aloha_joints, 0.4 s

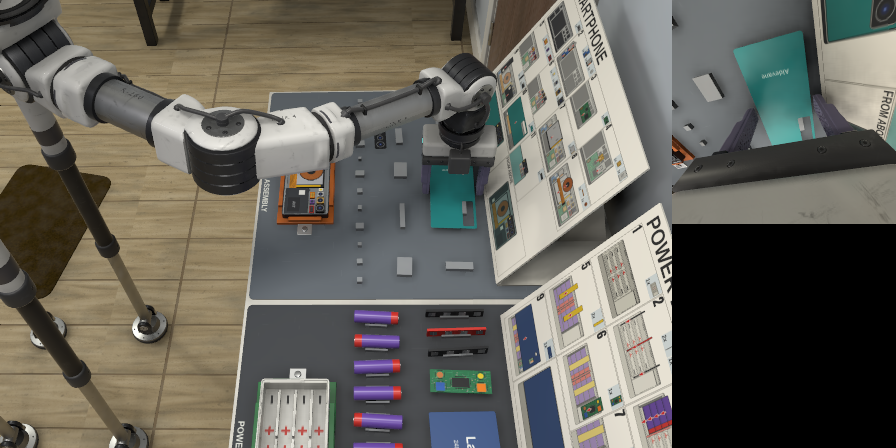R joints 39 91 -97 70 93 -84 -55, 866 -44 21, 0 0 -100, 100 -7 0, 78. Torso joints 602. Base. Camera 705 -830 936, -3 61 -79, 100 0 -4
[0.680, 1.582, -1.687, 1.230, 1.618, -1.469, -0.958, 0.71, 0.602, 0.000, 0.000, 0.000]

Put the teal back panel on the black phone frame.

[0.679, 1.577, -1.689, 1.228, 1.613, -1.466, -0.958, 0.64, 0.602, 0.000, 0.000, 0.000]
